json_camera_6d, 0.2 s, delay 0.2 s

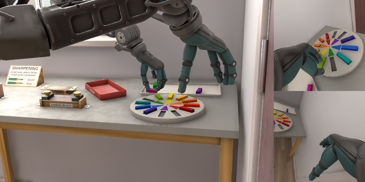R 146 -18 755, 4 96 29, 85 -19 50, 96, tips 15 -12 123, 21 106 124, 4 106 125, -13 107 122. L 60 -14 1293, 4 95 30, -90 -10 43, 23, tips 15 -28 124, 24 -66 126, 7 -66 126, -10 -41 66. Base. Camera 428, -4 -95 -30
{"right": {"position": [0.146, -0.018, 0.755], "rotation": [-0.533, -0.226, 0.815, 0.845, -0.186, 0.501], "gripper": 0.096, "thumb": [0.015, -0.012, 0.123], "index": [0.021, 0.106, 0.124], "middle": [0.004, 0.106, 0.125], "ring": [-0.013, 0.107, 0.122]}, "left": {"position": [0.060, -0.014, 1.293], "rotation": [-0.442, 0.283, -0.851, -0.896, -0.101, 0.432], "gripper": 0.023, "thumb": [0.015, -0.028, 0.124], "index": [0.024, -0.066, 0.126], "middle": [0.007, -0.066, 0.126], "ring": [-0.010, -0.041, 0.066]}, "base": [0.000, 0.000, 0.000]}

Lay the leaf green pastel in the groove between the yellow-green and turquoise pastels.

{"right": {"position": [0.146, -0.018, 0.755], "rotation": [-0.533, -0.226, 0.815, 0.845, -0.186, 0.501], "gripper": 0.096, "thumb": [0.015, -0.012, 0.123], "index": [0.021, 0.106, 0.124], "middle": [0.004, 0.106, 0.125], "ring": [-0.013, 0.107, 0.122]}, "left": {"position": [0.070, -0.047, 1.399], "rotation": [-0.248, 0.296, -0.922, -0.968, -0.040, 0.247], "gripper": 0.023, "thumb": [0.015, -0.027, 0.125], "index": [0.024, -0.065, 0.126], "middle": [0.007, -0.066, 0.126], "ring": [-0.010, -0.041, 0.066]}, "base": [0.000, 0.000, 0.000]}
